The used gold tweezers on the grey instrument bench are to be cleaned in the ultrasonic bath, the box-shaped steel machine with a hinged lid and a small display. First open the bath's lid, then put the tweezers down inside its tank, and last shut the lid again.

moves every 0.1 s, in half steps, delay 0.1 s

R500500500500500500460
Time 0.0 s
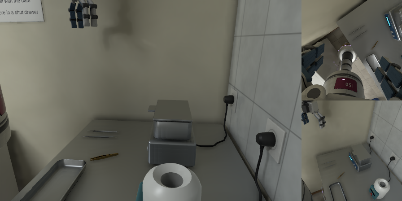C518 R437489449500600500563500422120e385386399

R505506495497498495460
R515516489492494490460
R526530481483490484460
R536542473478486477460
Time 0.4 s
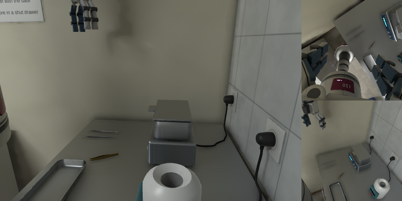C518 R439491447505600496565494424104e385386399

R541546470475486474460
R540546465475484472460
R542548466475484472460
R542550466475482472465
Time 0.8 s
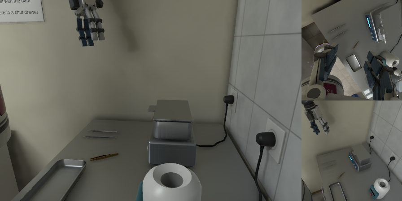C518 R447501441523595481569470434067e388389405

R546552465476480470500
R549554463477478471500
R551558460481476474500
R554560458483474474500
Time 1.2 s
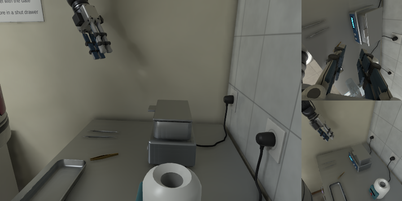C518 R457511434544585471569447451036e392394412

R558566457486470477500
R560568457490466480500
R563572454492464482500
R565576452493464482500
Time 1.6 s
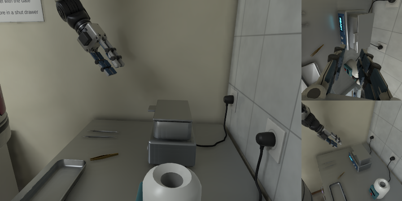C518 R469525425562574475568433471036e402402416

R568578457495466483500
R571580462497468485500
R563570470498474489500
R550554478497482493500
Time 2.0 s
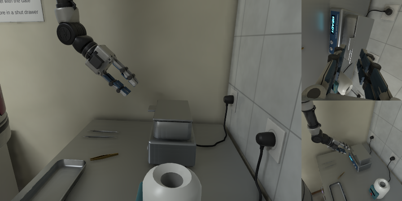C518 R483540417574566488565425489036e418415415

R531530488499490496500
R513512495
hold
R500500498
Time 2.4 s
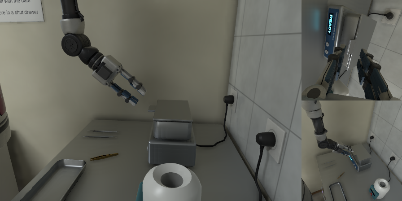C518 R488546415576565492564424493036e426424412

hold
R504504499
R518514500
R531526498
R543536499
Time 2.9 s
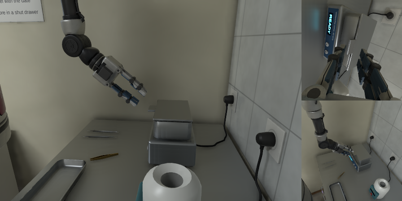C518 R489547414576565492564424493036e427425412

R546538497
R541534498
R531520498
R516490499
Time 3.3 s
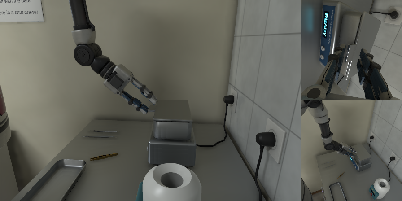C518 R498554414576565492564424493036e432433410

R508456502
R508426500500498502500
R517412497501498504500
R529408496501500504500
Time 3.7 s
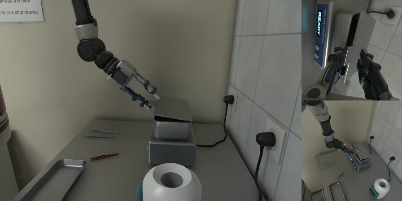C518 R501548414576565492565424494036e430427408

R542414494
R554422495499500504500
R564430495501500504500
R575438493501500504500
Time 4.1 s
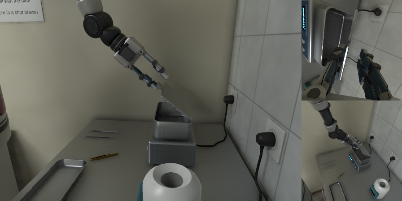C518 R508530413574567493567426493036e425415402

R579450492501500504500
R586462491499500504500
R583474493499500504500
R566486495
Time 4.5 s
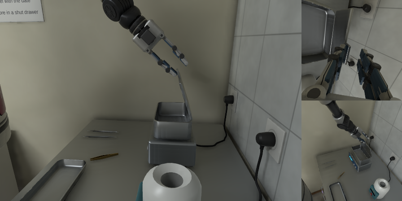C518 R526519411571570493570429493036e428416397

R546492497
R523498499500498500500
hold
hold
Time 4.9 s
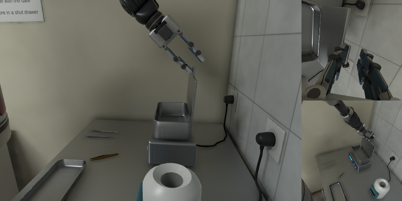C518 R534518411570571493570429493036e430419396

hold
R496496501
R481482502
R463470502502502502492
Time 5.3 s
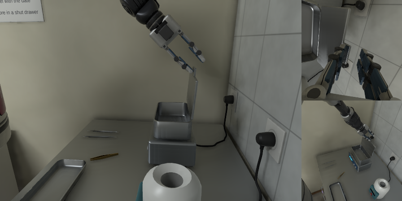C518 R534517411570571493570429493036e429417396

R441480498504510509500
R428506493508518518500
R431532490511524525500
R439546489514526530500
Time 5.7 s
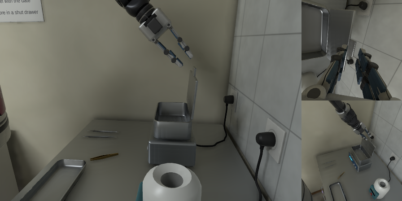C518 R524514410566575491574434487028e424411396

R441554490514526530500
R441554490514526530500
R439554487512526529500
R443552488513526527500
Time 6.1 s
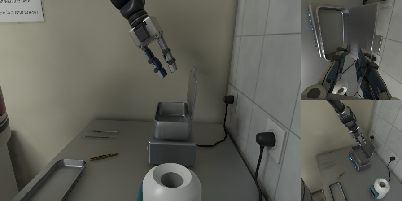C518 R512524408548587489581451467028e424411396

R443552488515526528500
R443552488515526528500
R441552488515526528500
R439554487513526527500
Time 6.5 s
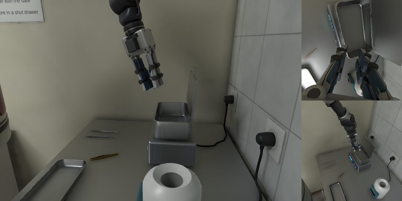C518 R500534406529595491580470448028e427414395

R437558487513528527500
R435564487513530525500
R431572488512532521500
R428578485509532516500
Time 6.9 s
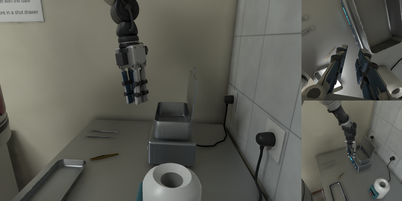C518 R487546403510599496572490431028e431419393

R426584485506534511500
R428586485505534507500
R429588487504534503500
R433586486500532500500
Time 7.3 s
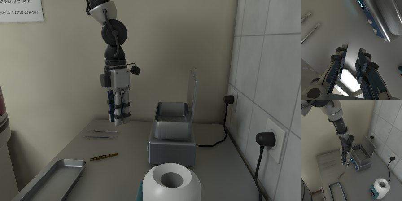C518 R473563400500600500554500416028e435426392

R447570489500526500500
R463550492500518500500
R480524496500510500500
hold
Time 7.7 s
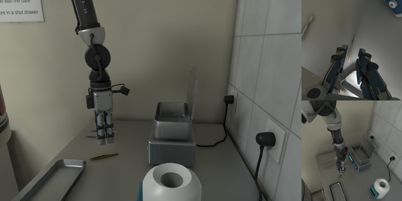C518 R462578398500600500537500407028e439434393

hold
R500500500
hold
R500510500
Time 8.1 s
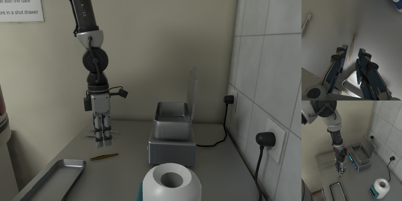C518 R460579398500600500536500407028e440435393

R500528500500498500500
R500546500
R500556500500498500500
R502552500500498500500
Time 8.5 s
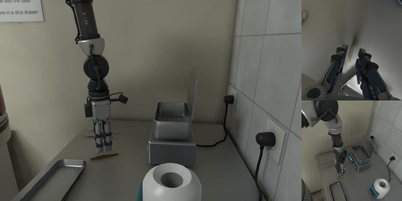C518 R461585398500600500537500407028e441440393

R500540500
R500524500
hold
R500502500
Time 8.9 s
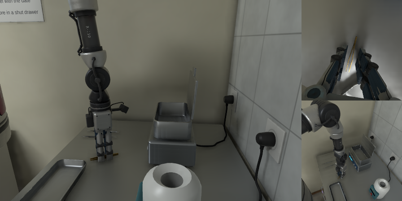C518 R461592398500600500538500407028e443448394

hold
R500500500500500500472
hold
hold
hold
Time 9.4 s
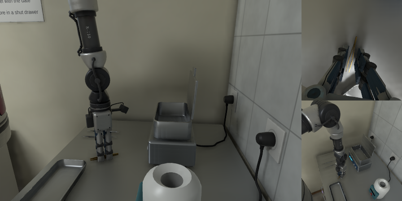C518 R461592398500600500538500407019e443448394

hold
hold
hold
hold
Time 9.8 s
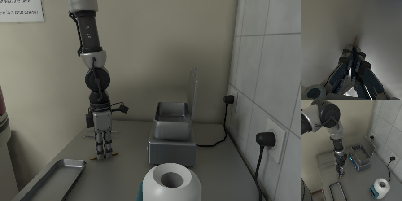C518 R461592398500600500538500407005e443448394

hold
hold
R508474502500494500500
R516444503500488500500
R527414506500480500500
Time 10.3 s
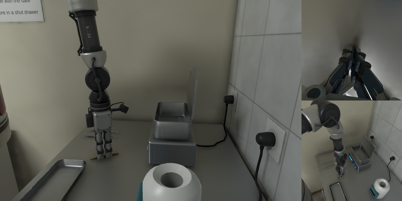C518 R461591398500600500539500408005e443447394

R533400509500472500500
R545394511500466500500
R551400513500462500500
R554408513500460502500
